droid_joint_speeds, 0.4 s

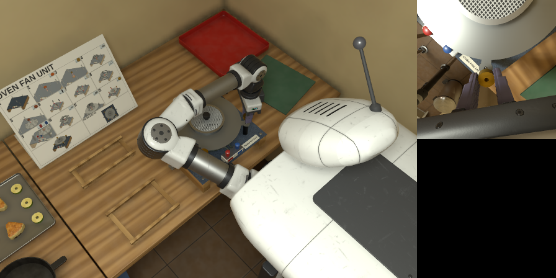R joints -37 112 79 127 66 85 -154, 547 -189 164, 0 0 -100, 88 -47 0, 24. Torso joints 641. Base. Camera -26 486 1311, 42 -37 -83, -66 -75 0

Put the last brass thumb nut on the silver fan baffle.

[0.00, -0.01, 0.02, 0.01, 0.02, -0.01, 0.00, 1.00, 0.000, 0.000, 0.000, 0.000]
